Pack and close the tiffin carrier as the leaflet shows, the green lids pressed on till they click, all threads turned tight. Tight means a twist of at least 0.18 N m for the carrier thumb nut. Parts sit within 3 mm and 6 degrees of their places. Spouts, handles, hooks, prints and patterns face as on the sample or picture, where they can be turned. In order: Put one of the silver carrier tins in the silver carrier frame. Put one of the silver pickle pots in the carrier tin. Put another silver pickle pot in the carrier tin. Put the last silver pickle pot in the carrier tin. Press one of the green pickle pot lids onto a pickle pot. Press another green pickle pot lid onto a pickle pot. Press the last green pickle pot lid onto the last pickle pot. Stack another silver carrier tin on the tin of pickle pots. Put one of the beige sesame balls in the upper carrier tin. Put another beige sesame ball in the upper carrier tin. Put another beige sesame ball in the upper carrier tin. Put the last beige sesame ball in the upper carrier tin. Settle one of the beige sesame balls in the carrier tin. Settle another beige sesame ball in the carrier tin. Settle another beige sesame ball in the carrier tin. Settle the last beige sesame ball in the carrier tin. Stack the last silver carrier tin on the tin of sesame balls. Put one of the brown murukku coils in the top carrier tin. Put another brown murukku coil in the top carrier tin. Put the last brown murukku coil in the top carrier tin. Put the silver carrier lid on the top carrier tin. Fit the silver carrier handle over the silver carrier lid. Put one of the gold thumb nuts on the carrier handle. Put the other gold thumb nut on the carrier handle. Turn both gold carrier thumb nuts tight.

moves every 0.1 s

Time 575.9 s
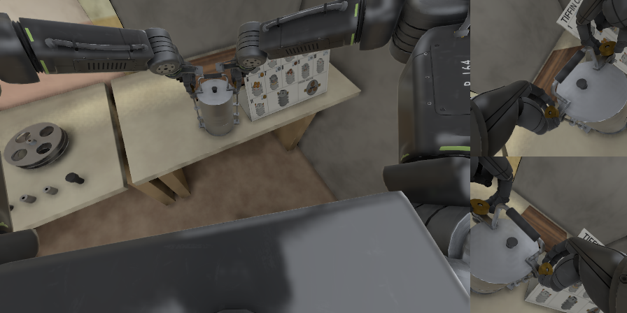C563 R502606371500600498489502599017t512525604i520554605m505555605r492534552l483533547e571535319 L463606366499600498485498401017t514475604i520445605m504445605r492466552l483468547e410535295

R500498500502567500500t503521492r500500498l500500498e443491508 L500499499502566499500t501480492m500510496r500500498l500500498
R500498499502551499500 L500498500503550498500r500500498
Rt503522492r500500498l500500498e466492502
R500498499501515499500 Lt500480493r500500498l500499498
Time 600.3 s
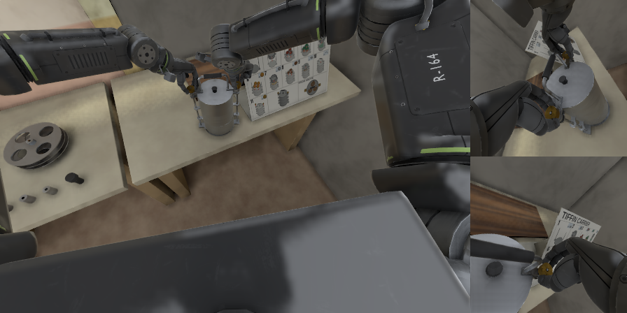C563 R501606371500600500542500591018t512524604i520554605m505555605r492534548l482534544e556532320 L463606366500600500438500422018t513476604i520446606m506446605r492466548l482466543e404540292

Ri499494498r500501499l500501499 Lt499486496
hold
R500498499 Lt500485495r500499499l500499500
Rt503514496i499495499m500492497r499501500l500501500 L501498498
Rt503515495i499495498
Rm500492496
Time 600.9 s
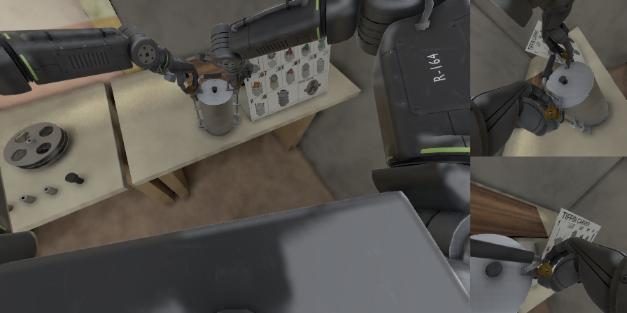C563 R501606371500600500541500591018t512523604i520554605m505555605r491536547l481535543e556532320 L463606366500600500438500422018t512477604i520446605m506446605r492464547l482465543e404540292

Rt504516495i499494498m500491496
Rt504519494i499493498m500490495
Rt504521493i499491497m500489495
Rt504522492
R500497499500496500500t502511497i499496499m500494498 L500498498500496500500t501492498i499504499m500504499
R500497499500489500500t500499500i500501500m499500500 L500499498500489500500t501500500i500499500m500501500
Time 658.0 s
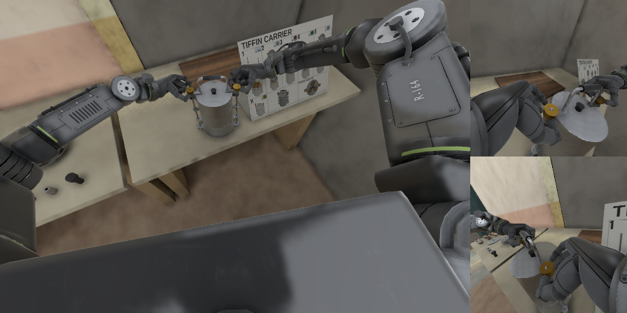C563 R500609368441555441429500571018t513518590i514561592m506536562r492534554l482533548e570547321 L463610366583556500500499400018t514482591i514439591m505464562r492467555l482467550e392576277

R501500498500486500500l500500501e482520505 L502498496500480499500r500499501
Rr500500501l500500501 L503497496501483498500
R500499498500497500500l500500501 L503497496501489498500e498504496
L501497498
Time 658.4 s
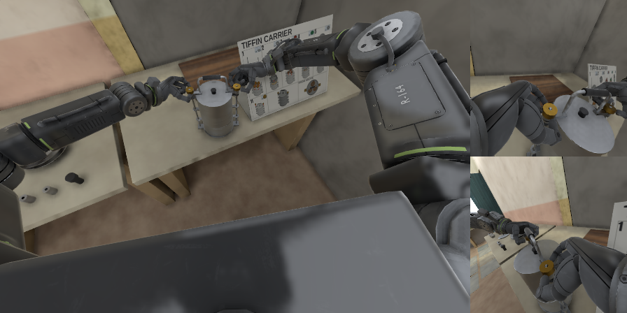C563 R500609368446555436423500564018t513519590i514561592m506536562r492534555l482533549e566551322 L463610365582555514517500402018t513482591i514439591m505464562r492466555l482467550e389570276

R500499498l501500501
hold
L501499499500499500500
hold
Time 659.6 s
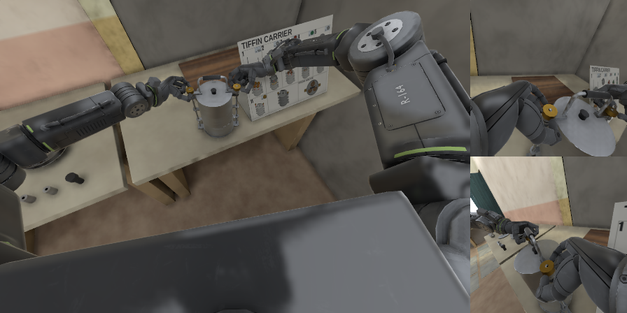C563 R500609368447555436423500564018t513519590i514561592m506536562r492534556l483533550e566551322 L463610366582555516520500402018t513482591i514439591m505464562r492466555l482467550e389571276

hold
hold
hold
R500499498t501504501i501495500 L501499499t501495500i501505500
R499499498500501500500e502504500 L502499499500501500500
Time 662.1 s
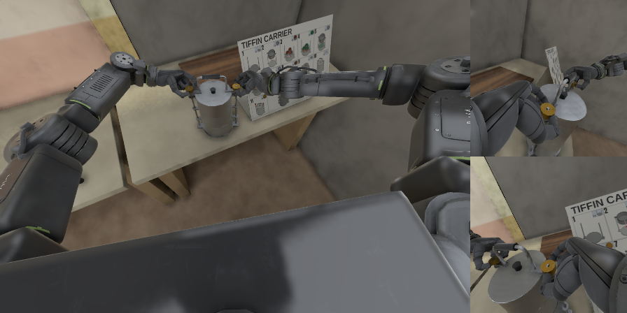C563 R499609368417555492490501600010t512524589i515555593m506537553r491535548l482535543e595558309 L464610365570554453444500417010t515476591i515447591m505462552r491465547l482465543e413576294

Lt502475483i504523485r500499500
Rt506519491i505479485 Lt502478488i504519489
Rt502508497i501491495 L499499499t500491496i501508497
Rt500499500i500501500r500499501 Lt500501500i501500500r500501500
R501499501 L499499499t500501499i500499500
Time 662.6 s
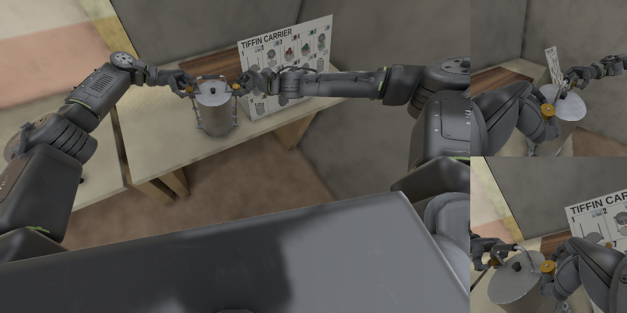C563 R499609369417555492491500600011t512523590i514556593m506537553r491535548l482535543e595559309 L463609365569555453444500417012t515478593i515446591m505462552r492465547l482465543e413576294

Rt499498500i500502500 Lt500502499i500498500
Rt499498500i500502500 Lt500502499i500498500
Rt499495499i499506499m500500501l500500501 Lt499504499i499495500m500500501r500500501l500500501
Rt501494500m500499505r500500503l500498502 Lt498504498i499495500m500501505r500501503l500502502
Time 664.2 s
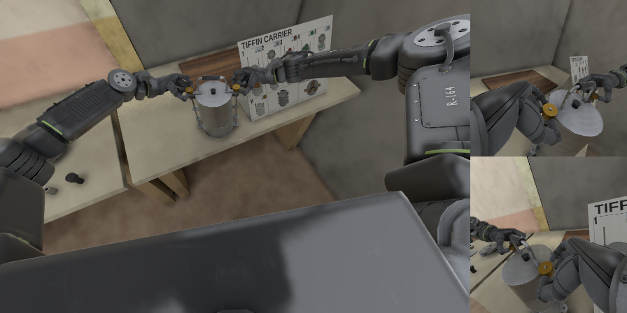C563 R500609368429554456448500585019t514518591i514561591m506537562r492534555l482533550e583549316 L463610366583555489487499401018t514482590i514439591m505463563r492466555l482467550e395577280

R500499499500474500500r500500501 L502499497500474500500
R500499498500477500500 L505499496501477499500m500500499
R501500498500480500500 L510499494501482498500
R501499498500483500500 L504498494501485498500m500501500e526404533
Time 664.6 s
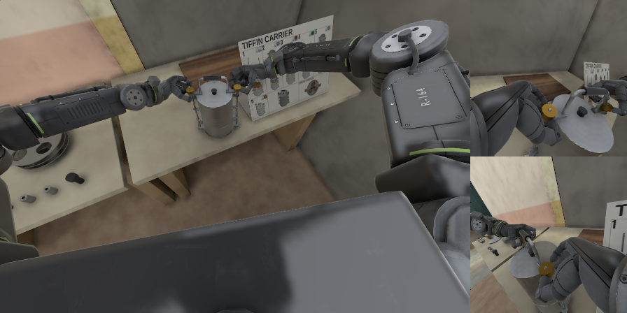C563 R501609368441555440429500570019t513517591i514561591m506537562r492533556l482533550e575552319 L466610366584554509511500401019t514482590i514439591m505463559r492466555l482467550e392562281

L498497496500489500500e528424528
Re488510503 L493497502e521455516
R501500499 L494497503t501499500m500501502e512478508
hold
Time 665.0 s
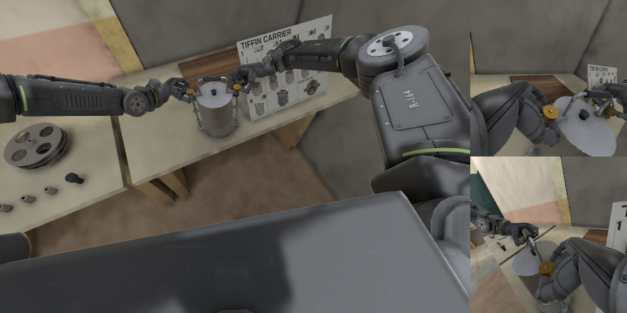C563 R500609368446554436424500565019t514518591i514561591m506537562r492533556l482533550e569555321 L463610365583554515519499402019t513483591i514439591m505464563r492466555l482467550e397543288

hold
hold
Lt500497498
Rt500504500i500497500 Lt500498498i500503500
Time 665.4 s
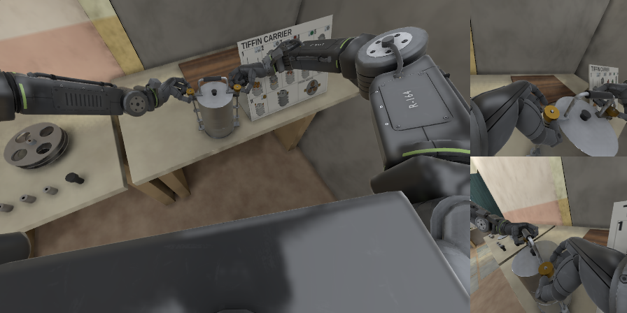C563 R500610368446554436424500565019t514518591i514561591m506537562r492533556l482533550e570555321 L463610366583554516519499402020t514484592i514439591m505464563r492466555l482467550e398542288

R500499497500498500500t501505499i501495500 L500497498501499501500t500498499i501504501
R499499496500497500500 L500497497501498501500i501504501e502496501
Rt500499499i501495500 Li501505500e501497500
R498499497500499500500t500498500i500495500 L502498498500500500500t500499499i500505500
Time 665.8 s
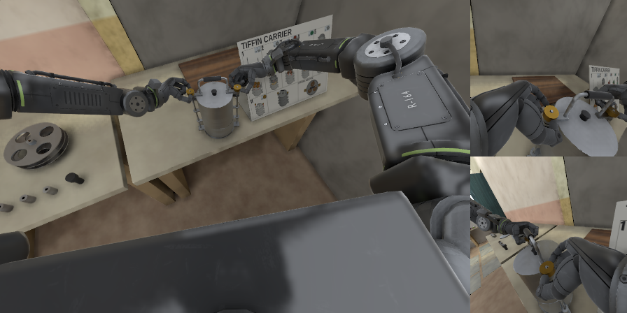C563 R500610367447554435422500563014t514519590i515555591m506537562r492533556l482533550e569555321 L463610365582555517521500402016t514483591i515445592m505464563r492466555l482467550e398540288

R499499498500504500500i500495500 L504499498500505499500i500505500e488523493
R499499498500508500500i500495500 L507499498499509499500i500505500e478547486
R500500497500512500500i500499500 L505499499500512500500i501505500e472577474
R501499497501515500500t501511497i502491495m500500499r500501499l500500499 L500499500500514502500t500494499i501505498m500500501e478593469
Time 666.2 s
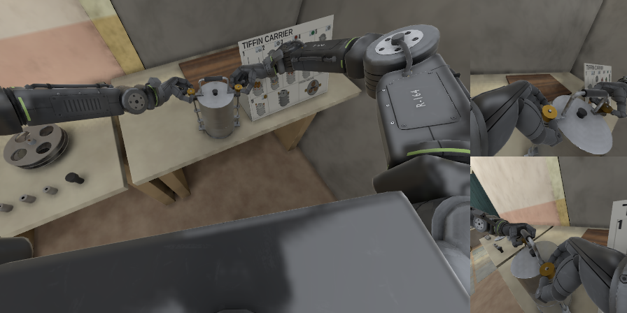C563 R501609367442554439427500569014t513517591i515551591m506537562r492533556l482533550e573554320 L466610364584554509512499401014t514483590i515449592m505464559r492466555l482467550e394550284

R501499497501519500500t502521492i503484489m500500497r500500497l500500498 L496498501501517502500t501484495i503513492m500499500r500499498l500500498
R501499497500522500500t504527487i505480484 L494498501501520501500t502475489i504520484m500499498r500500497
R501499498500524500500t504525488i505479484m500500497l501500498 L495498500501523500500t502474487i505521483l501500498
R501499499500525500500t504525487i504476481m500500497r500500498l501500498 L496498500501525499500t503473485i506523482m500500498r500500498l501500498
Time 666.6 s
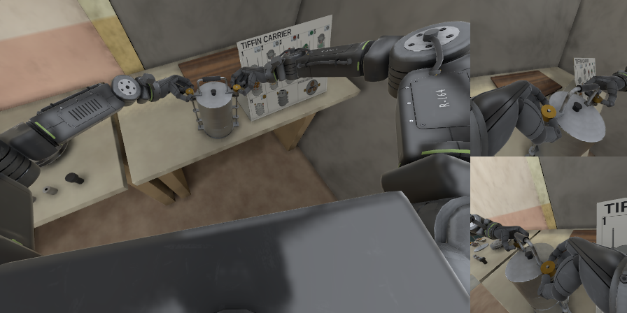C563 R499609367431555453444500583010t512522590i515552593m506537559r492533553l483533547e580551317 L464610365583555492491499400010t515479592i516450591m505462558r492466553l482467548e391574279

R501500500500526500500i505475480r500500498 L496498500501525499500t502473484i505523483m500500498r500500498
R500500500500526500500m500500497r500500498l500500498 L496498500501525499500m500500498r500500498l500500498
R500500500500526500500 L496498500501525499500m500500498r500500498l500500498
R500501500500526500500i505475479m500500497r500500498l500500498 L497498500500526499500
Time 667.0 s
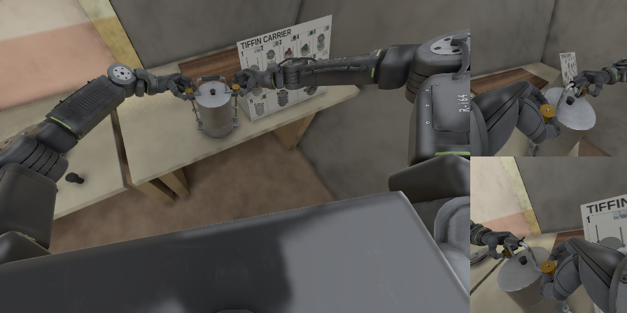C563 R499609368421554472467500594009t512523590i516553594m506537556r492533551l482533545e588552313 L464610365578555471466500406009t517477592i515450591m505462555r492466550l482467546e399579284

R501501500500526500500 L497498500500526499500m500500498r500500498l500500498
R501501501500522500500 L497498500500521499500
R501501501t505523488m500501498r500501498l500501499 L497498499500514499500
Lt499475481i505523484m500500499r500499499l500499499
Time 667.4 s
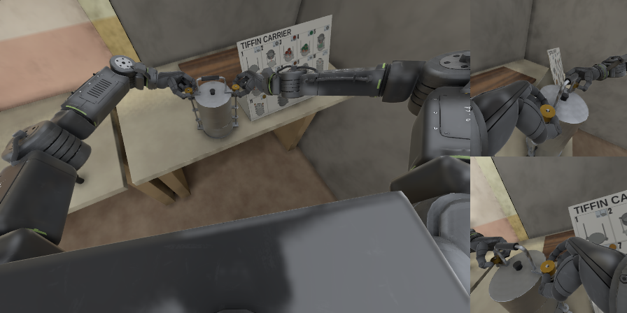C563 R498609368417554488486500599010t512523590i516553593m506537553r492534549l482533544e593557310 L464610364572554456448500415008t518477593i515450590m505462553r492466549l482467544e408578291

hold
R500501502500503500500
Li505523486r500499499l500499499
Ri505475478r499501499l500501499
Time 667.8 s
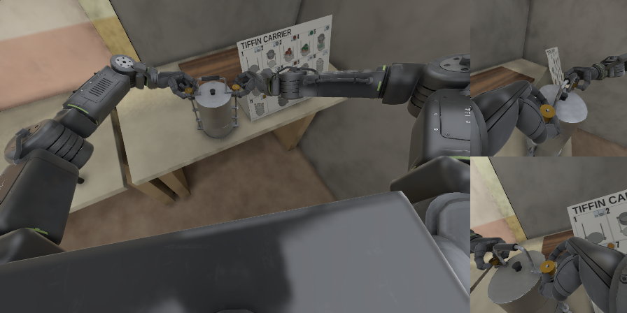C563 R499609368417554490488500599010t512523590i516553593m506538553r492534548l482534543e594558309 L464610364571554455447500415008t518477593i515450590m505462553r492465548l482465543e410578292

Rt505522489i505475480 Li505522487
Rt503511496i502486492 L495498499t498486493i502512495
R501500502t500499500i500499500r501499501l500499501 Lt500501500i500501500r500501501l500501501
Ri500501500r501499501l500499501 L495497499i500500499
Rt499498500i499501499 Lt500501499i500500499
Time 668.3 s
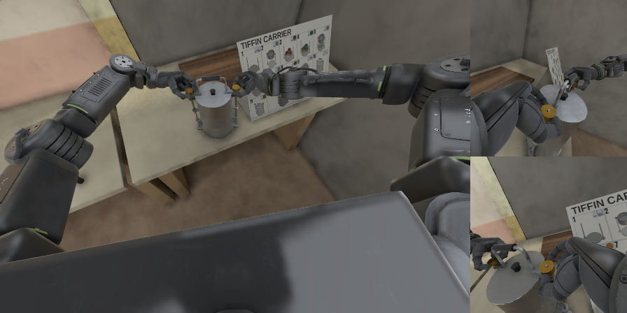C563 R499609368417554490489500599012t513521590i516555595m506538553r492534548l482534543e594558309 L464610364571554455446500416012t518479595i515448592m505462553r492466548l482466544e410578292

Rt499498500i499502499 Lt500501498i500500499
Rt499497500i499503499 Lt500502498i500499499
Rt500494500i498508499m500499504r500500503l500500501 Lt497506497i499492499m500501504r500500503l500500501
Rt501494500i499506498m500498506l501499504 Lt496505497i499491499m500502506
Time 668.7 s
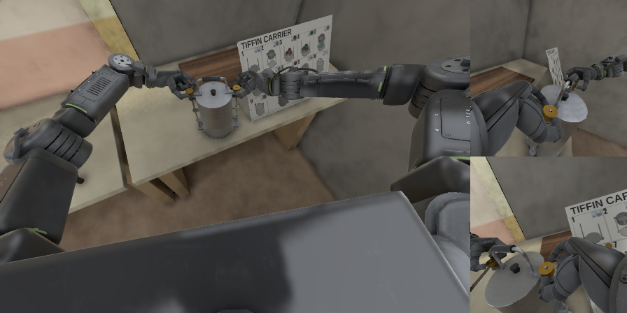C563 R500609369417554491489500599018t512518590i515558593m506537553r492534549l482534544e595558309 L463609364571554455446500416016t518482593i515445591m505462553r492466549l482466544e410578292

Rt502494500i499503499m500499507r500499503 Lt496502498i499492500m500501507r500501503l501501504
Rt501498500i499500499m500500505r499501503 Lt498498499i500498501m500500505r500501503
R500499499500496500500t501502500m500501504r499500503 L500499498500497500500t499497500m500500504
R500499499500490500500t500505500l500500501 L500500498500491500500l500500502
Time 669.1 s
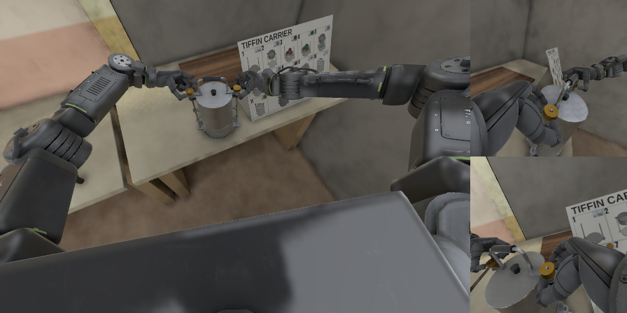C563 R499610368417554490489500599023t513513590i514561592m506536560r492534553l482533548e595558309 L463609364571554455447500416020t514483591i514438591m505463561r492467553l482467548e409578291

R500499500500483500500r500500502l500500501 L499500498500484500500i500501500r500500501
R501499500500478500500r500500502l500500501 L499500498500479500500r500500501
R501499501500475500500t500502500l500500502 L498499497500477500500l500500501
R501499501500474500500 L499499497501476500500r499499502l500500501
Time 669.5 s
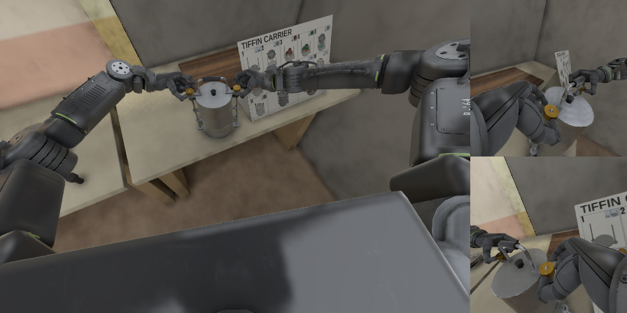C563 R499610368420554474469500595020t513517591i514561592m506537562r492534555l482533549e590552312 L463610364578555469463499407018t514482591i514439591m505464562r492467554l482467549e402579285

R501499501500474499500 L499499497501475500500e472493478
R501499500500474499500t500502500 L500499497501475500500
R500499500500473499500 L500499497500475500500
R500499500500473500500 L501499497500475499500
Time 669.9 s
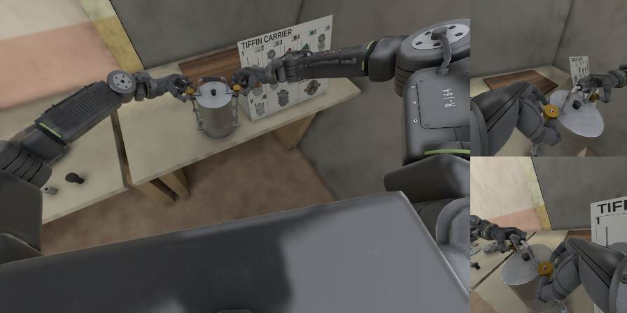C563 R500610368430554453444500583019t514518591i514561592m506537562r492534556l482533550e582550317 L463610365583556490488499401018t514482591i514439591m505464562r491466556l482467550e393577278

R500499500500475500500t501502499 L501499498500477499500
R500499500500479500500 L502498497501481499500t500499500e490467501
R500499499500482500500 L502498496501485499500e494484499
R500499499500488500500 L501497497501489499500e497501496
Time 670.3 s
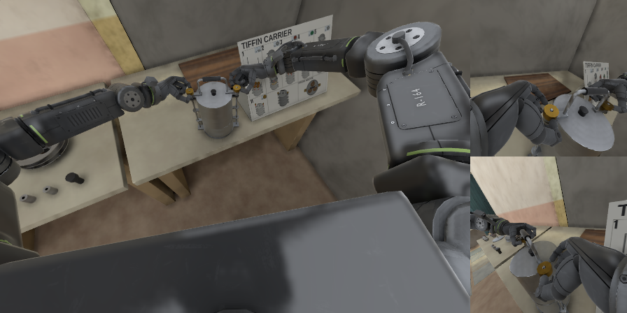C563 R500610368443554438426500567018t514519590i514561592m506537562r492534556l482533550e571554320 L463610365583556509510500401018t514483591i514439591m505464562r491466556l482467550e389567278

R500499498500493500500e487512504
R500499498t499500500
hold
Rt499499500
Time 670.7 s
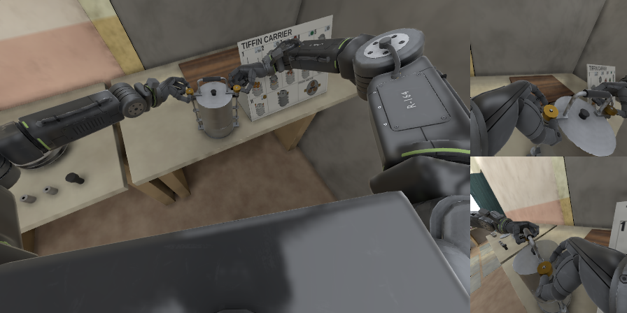C563 R501610368447554435422500563017t514519590i514561592m506537562r492534556l482533550e569556321 L463610365582555514516500401018t514482591i514439591m505464562r491466556l482467550e388569276

Rt500499500
hold
Rt500501500i500498499 Li500502500
R499499496500501500500t501505500i501495500 L502499498500501499500i500505500
R499499494500502500500 L502499497500502500500
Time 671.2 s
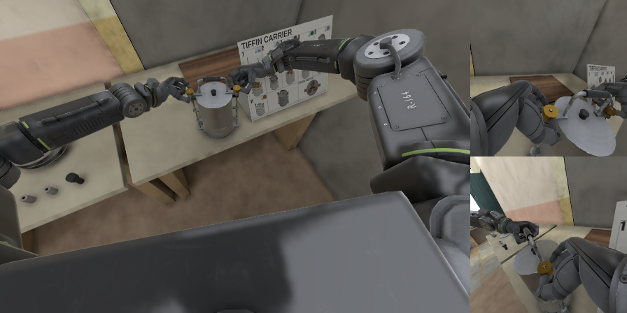C563 R501610367447554435422500563015t514520590i514558591m506537562r492534556l482533550e569556321 L463610365583555513516500401016t514482591i514442592m505464562r491466556l482467550e388569276

R499499494t501503500i501495500 L501499497500503500500i501505500
R498499495500502500500t500498500i500495500 L501499498i501505500
R499500497500505500500i500495500 L500500500500504501500i501505500e503507501
R499500497500510500500t501506498i501493497r500500499l500500499 L500500499499509501500i500505500e505525497
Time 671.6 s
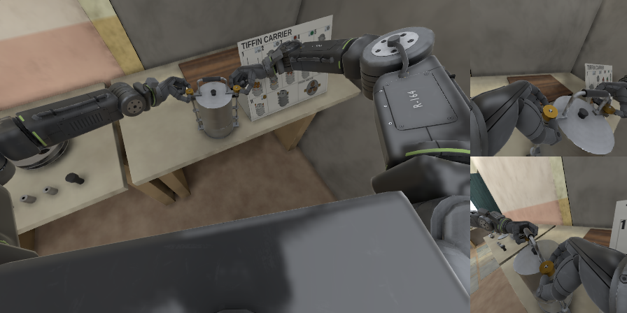C563 R500610367445554437425500566014t513519590i515554592m506537562r492534556l482533550e571555320 L463610365583555511513500401014t514482591i515447592m505464562r491466556l482467550e389566277

R500500497500514500500t502518493i503486491m500500498r500500498l500500498 L500500498500514500500t501492498i501506497r500500499
R501499497500518500500t504526488i505479485m500500497l501500498 L501498497500519499500t501481493i503514491m500500498r500500497l500500498
R500499497500521500500i505479485r500500497l501501498 L501498498501523499500t502473486i505520484m500500497l501500498
R500499498500524500500t504525487i505476483m500500497l501501498 L501498499501525498500t502474486i505521484
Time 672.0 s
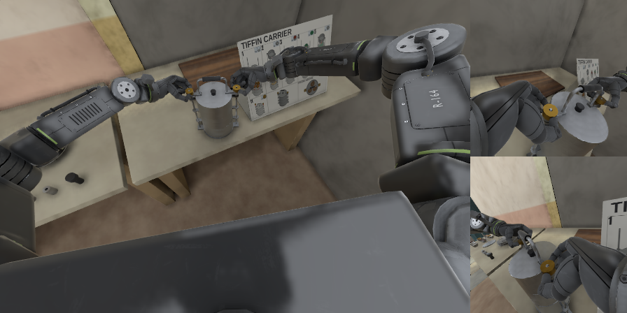C563 R500610367434554448438500578010t513523589i515554592m506537559r492534553l482533548e579553318 L463610365583556495494499400011t516479591i515448591m505464560r491466553l482467548e391576277

R500499498500525500500t504523489i505478484r500500498 L500497499501526498500t502473485i506523483m500500497r500500498l501499498
R500499499500525500500t504519493i504481488m500500497r500500498l500500498 L501497499501526498500m500500497r500500498
R499499499500525500500t505520491i504478484r500500498l500500498 L501497499501526499500t500473483i505523484r500500498l500500498
R499499499501525500500t506523489i505476481m500500497r500500498 L501497499501526500500m500500497r500500498l500500498
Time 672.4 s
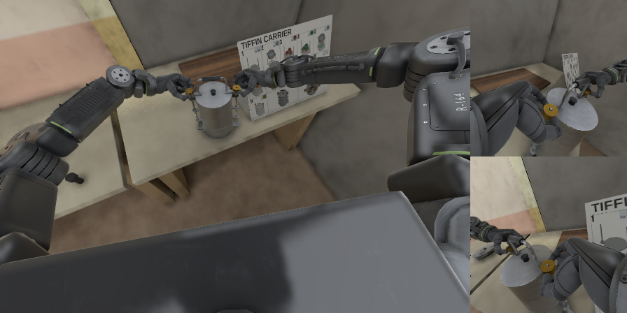C563 R499610367423554466460500591010t511524589i515555593m506537556r492534551l482534545e587551314 L463610364579555473469499405010t517478592i515447591m505464557r491466551l482466546e398581282

R499500499501526500500i506475480r500500498l500500498 L501497499500526500500
R499500499500526500500m500500498r500500498 L501497499500526500500m500500498r500500498l500500498
R498500499500525500500m500501498r500501498l500501498 L501497499500525500500
R499500500500519500500 L501497498501519500500t500474482m500499498r500499498l500499498
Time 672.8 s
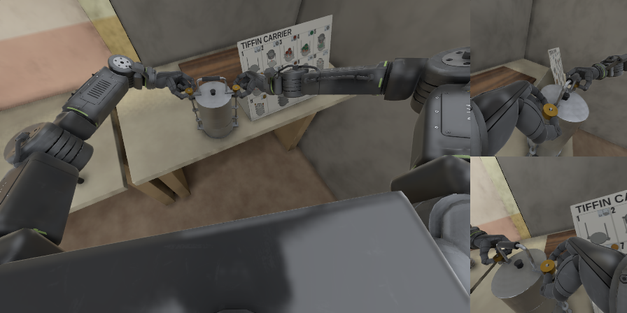C563 R499609367417554486484500599010t510524588i515555594m506538553r492534548l482534543e594555310 L463610364570554454446500416010t517478593i515447591m505464554r492466549l482466544e409579291

R499500500
hold
Rt508523489i506475479r500501499 Lt501479487i505523485m500499499r500499499l500499499
Lt501478486i505523484
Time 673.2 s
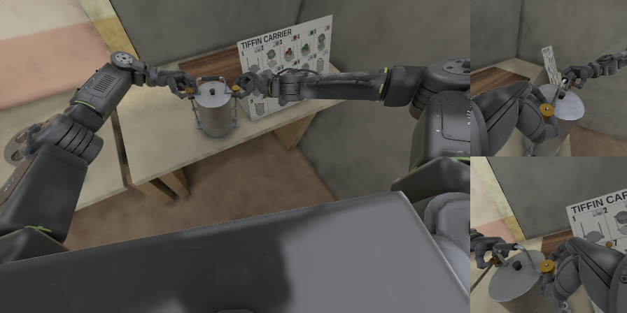C563 R499609367416554491490500599010t511524589i515555594m506538553r492535547l482535543e595558308 L463610364567554450440500420008t515476591i515448591m505462553r492465548l481465543e415578294

Lt501477485i505524483r500499499
Rt506518493i504479485 Lt501481490i504520488
Rt502506498i501492496 L498498499t500494497i501507497
R500500502t500499500i500501500 L498498500t501501500i499500500r500501501
Lt501502500i500499500
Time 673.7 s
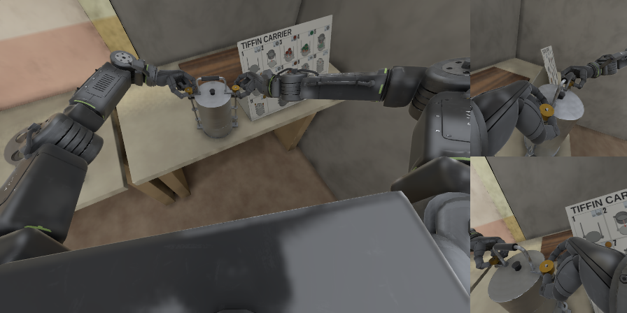C563 R499609367416554492490500600012t511523589i515556594m506538553r492535547l482535543e595559308 L463609364567555450440500420011t515477592i514446592m505462552r492465547l481465542e415577295

Rt500498500i500502499 Lt501502499i500499499
Rt500498500 Lt500502499i500499499
Rt499495500i499506499m500500501r500500501l500500501 Lt499505500i499495499m500501502r500500501l500500501
Rt501494501i499505499m500499504l501498502 Lt499506499i499493500m500502506r500500503l500501503
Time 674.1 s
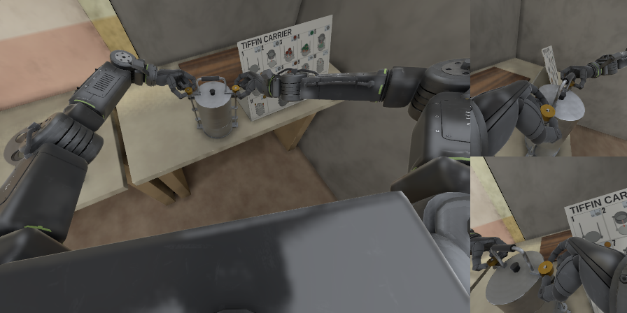C563 R499609368416554493491500600018t511519590i514560593m506538553r492535548l482535543e596559308 L463609364567555450440500420016t515481591i514443591m505462553r492466548l481465543e415577294

Rt502494501i499503499m500500505r500499505l500499504 Lt498505499i499495500m500502506l501502505
Rt503499501m500500505r500499503l500499503 Lt499501499m500501506r500501506l500501503
R500499498500499500500t502502500i500499499m500500505r500498504 L500499497500499500500t500498500m500500505l501501504
R500499499500494500500t501503500r500498503l500499504 L500499497500494500500l501501503
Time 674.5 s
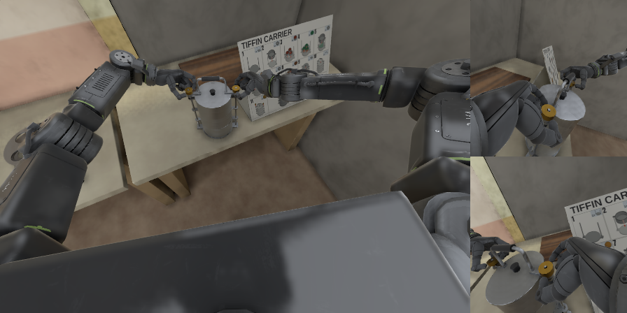C563 R499610367416554492491500600020t513516591i514561592m506537560r492534552l482533547e596559308 L463609364567555450440500420019t514483591i514439591m505464559r492467554l482467548e415577294

R500499500500487500500m500499503 L500500497500489500500e477505485
R500499500500481500500r500500502l500500501 L500500497500483500500m500499503r500500501l500500501
R501498500501477500500l501500501 L500500496500479500500m500499503l500500501
R501498500501475500500r500501502 L500500496500477500500m500499504
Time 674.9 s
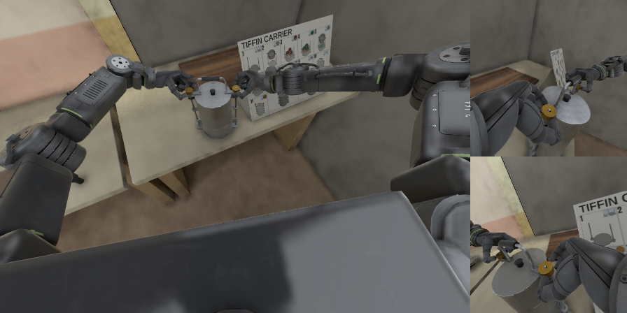C563 R499610367419554477472500596018t513518591i514561592m506537562r492533554l482533549e593554310 L463609364574555462454500411018t514482591i514439591m505463561r492467555l482467550e407579289

R501499500500474499500 L500500496500476500500
R501499500500473499500 L501500496500475499500
R501499500500473499500 L501500495500475499500m500501502
R501499500500473500500 L502500495500475499500
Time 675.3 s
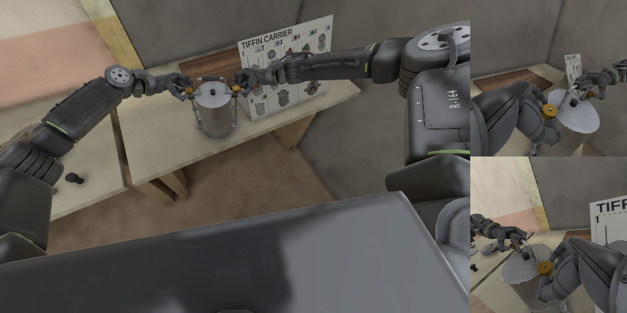C563 R500610367429554456447500585018t513518591i514561592m506537562r492533556l483532550e585550315 L463609365581555482478499402019t514482591i514439591m505463564r492467555l482467550e397580280

R500499499500474500500 L502500495500475499500
R500499498500475500500 L503500496500475500500e481476491
R500499498500478500500 L503499496501476500500m501501500e483462498
R501499498500484500500 L503499496501479499500e488463502
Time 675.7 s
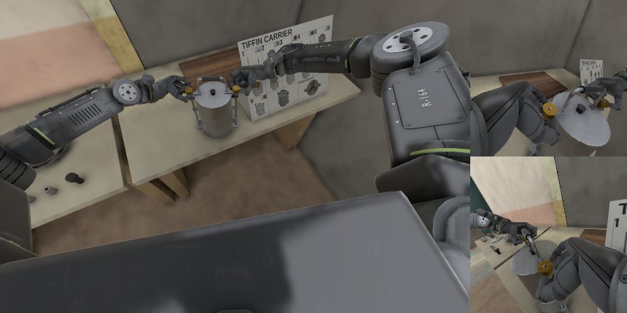C563 R500610367442554439427500569018t513518591i514561592m506537562r492533556l483532550e575553319 L463610365583556503505499400018t514482591i514439591m505463564r492467555l482467550e391574277

L504498494501483498500e493485498
L504497495501487498500m500501500e497502495
Lm500501499
hold
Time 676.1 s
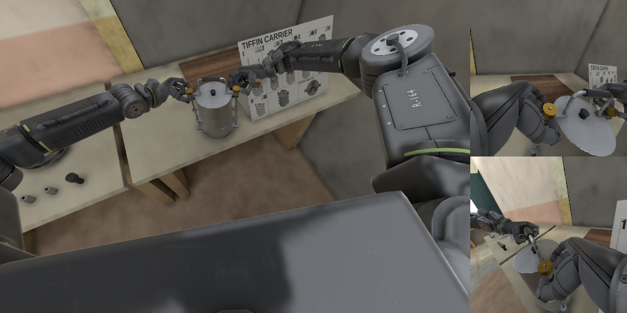C563 R501610366446554436424500564018t513518591i514561592m506537562r492533556l483532550e572554320 L463610364582555515518499402018t514482591i514439591m506464563r492467555l482467550e389571275

L503498498
hold
R501499499 Lm499501499
Rt500501500 Lm499500499
R500499497t501505500i500495500 Lt500495500i500505500
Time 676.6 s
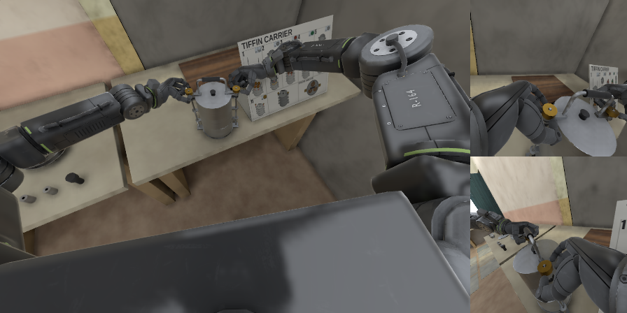C563 R500610367446554436424500564018t513518591i514561592m506537562r492533556l483532550e571554320 L463610364582554515519500402018t514482591i514439591m505464562r492467555l482467550e388571275

R499498495500501500500 L503497499500501500500
R498498494500502500500i501495500 L502496499500502500500
Ri501495500 Lt500502500i501505500
R499499496500504500500t500498500i500499500 L503498498500505501500i500505500e502491506
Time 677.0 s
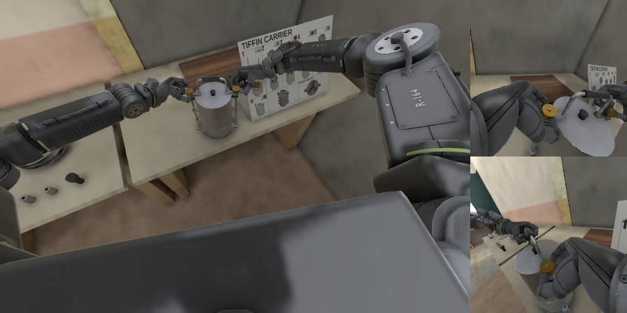C563 R500610366445554437425500566012t514522591i515556592m506537562r492533556l483532550e572554320 L463610365583554514517499401014t513481591i514444592m505464562r492467555l482467550e388569276

R500500497500508500500t501508496i502489495m500500499r500501498l500501499 L502499499500508501500i501505500
R500500497500512500500t503519491i504481488m500500497r500500497l500500498 L501499499500511501500t501494497i501505497
R501499497500516500500t503525488i505478485 L502499500501515501500t502483493i503514491m500500499r500500498l500500498e508511505
R501499497500519500500m500500497r500500498l500500498 L502498500501519500500t503475488i505521485m500500497
